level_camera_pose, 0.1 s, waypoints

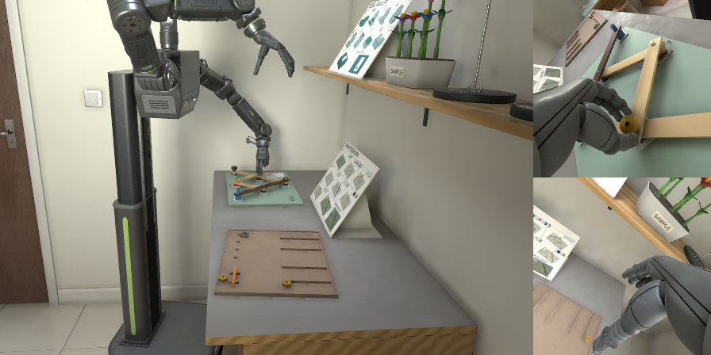R 21 75 1236, 0 100 0, 100 0 -10, 81, tips 13 -10 103, 18 89 104, 3 90 105, -11 90 102, -24 88 86. L -17 593 1984, 0 100 0, 0 0 100, 24, tips 13 -21 105, 21 -57 105, 5 -58 106, -8 -35 47, -18 -35 42. Base. Camera 657, 1 30 95, 100 -3 0
R505519559500600500600500490081t500500500i500500500m500500500r500500500l500500500 L496648746500600500500500600024t500500500i500500500m500500500r500500500l500500500 B500500500

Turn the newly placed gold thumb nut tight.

L495648746500600500447500585032t500504500i499495500m500496499r500501505l500502504 B500500501
